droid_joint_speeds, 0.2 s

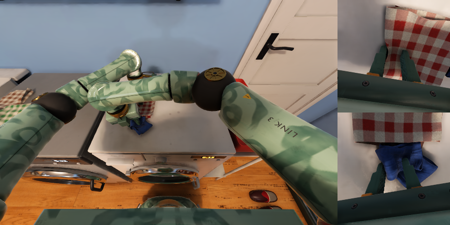R joints 99 -22 -104 64 115 -101 107, 445 159 871, 17 -11 -98, 20 -97 15, 31. L joints 80 19 -67 65 111 -121 -12, 595 147 864, -6 -1 -100, -99 9 6, 27. Torso joints 271. Base. Head 0 52. Camera 169 0 1299, 62 0 -78, 0 -100 0

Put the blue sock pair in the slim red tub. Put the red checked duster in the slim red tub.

[0.02, 0.04, -0.01, 0.05, 0.02, -0.02, 0.01, 0.76, -0.01, 0.06, -0.01, 0.11, 0.03, -0.01, 0.06, 0.79, 0.000, 0.000, 0.000, 0.00, 0.00, 0.00]
